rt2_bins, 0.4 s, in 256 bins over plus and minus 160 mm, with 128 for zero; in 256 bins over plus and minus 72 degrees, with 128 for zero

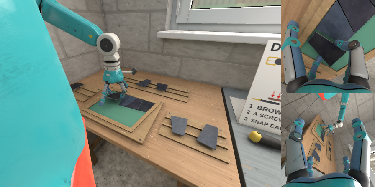R 335 -90 206, -35 93 -7, 89 36 27, 126, tips 0 -73 123, 72 0 123, 0 72 123, -72 0 123. L 271 458 33, -3 -2 -100, 40 -92 0, 46, tips 0 29 123, 82 0 119, 0 -30 123, -87 0 116. Base. Head 54 34. Camera 128 72 313, 49 67 -57, 81 -59 0

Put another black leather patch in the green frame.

0 128 128 128 128 128 128 0 128 128 128 128 128 128 128 128 128 128 128 128 130 128 121 128 126 128 192 128 128 128 128 128 128 128 128 128 128 128 128 128 128 128 128 128
